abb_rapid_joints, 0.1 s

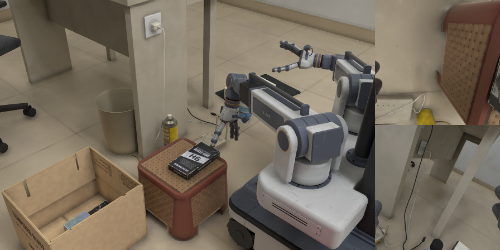R joints 53 77 5 91 -74 -39, 527 -406 430, 93 38 -5, 36 -83 43, 126, tips 0 -75 146, 12 74 147, -12 74 147. L joints -27 80 73 -13 -88 -58, 478 12 223, -2 26 -96, -6 96 26, 126, tips 0 77 145, 12 -74 147, -12 -74 147. Torso joints 31. Camera -342 1031 1172, 59 -58 -56, -71 -70 -1
T_ROB_R: MoveAbsJ [52.5,76.7,4.7,90.8,-74.4,-38.8], vmax, fine, tool0;
T_ROB_R: g_MoveTo 126.1;
T_ROB_R: Set_thumb [0.0,-74.9,145.6];
T_ROB_R: Set_index [11.5,73.7,146.7];
T_ROB_R: Set_middle [-11.5,73.7,146.7];
T_ROB_L: MoveAbsJ [-27.1,80.4,73.1,-12.9,-88.5,-58.3], vmax, fine, tool0;
T_ROB_L: g_MoveTo 126.1;
T_ROB_L: Set_thumb [0.0,77.3,144.6];
T_ROB_L: Set_index [11.5,-74.1,146.5];
T_ROB_L: Set_middle [-11.5,-74.1,146.5];
Set_torso [31.3];

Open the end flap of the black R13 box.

T_ROB_R: Set_index [11.5,73.6,146.8];
T_ROB_R: Set_middle [-11.5,73.6,146.8];
T_ROB_L: MoveAbsJ [-27.4,80.4,74.5,-12.6,-88.3,-58.0], vmax, fine, tool0;
T_ROB_L: Set_thumb [0.0,74.3,145.8];
